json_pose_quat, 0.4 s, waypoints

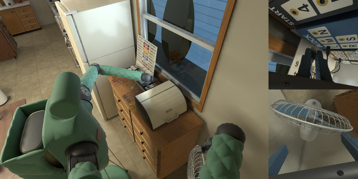R 622 -394 428, 0 0 -100, 0 100 0, 110. L 694 605 104, 35 65 -67, -88 47 0, 10. Base. Camera 279 -584 1142, 15 72 -68, 95 -29 -9
{"right": {"position": [0.622, -0.394, 0.428], "rotation": [0.001, 0.000, -1.000, 0.000], "gripper": 0.110}, "left": {"position": [0.694, 0.605, 0.104], "rotation": [0.349, -0.469, 0.784, 0.209], "gripper": 0.010}, "base": [0.000, 0.000, 0.000]}

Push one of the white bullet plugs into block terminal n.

{"right": {"position": [0.621, -0.394, 0.429]}, "left": {"position": [0.694, 0.605, 0.087], "rotation": [0.354, -0.467, 0.782, 0.214], "gripper": 0.000}}
